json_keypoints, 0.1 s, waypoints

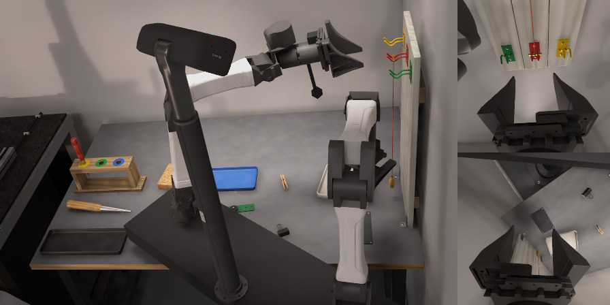R 302 -144 246, -3 0 -100, 3 100 0, 75. L 486 -40 514, 59 -80 14, 81 59 0, 75. Camera -567 -780 1263, 49 62 -61, 69 -71 -17
{"right": {"points": [305.1, -143.8, 365.5, 300.1, -191.6, 245.7, 303.3, -96.6, 245.4]}, "left": {"points": [415.2, 55.3, 497.3, 523.9, -12.3, 514.2, 447.3, -68.6, 514.3]}}

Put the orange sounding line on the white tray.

{"left": {"points": [432.5, 38.8, 483.8, 538.6, -30.5, 500.4, 468.0, -82.8, 500.8]}}
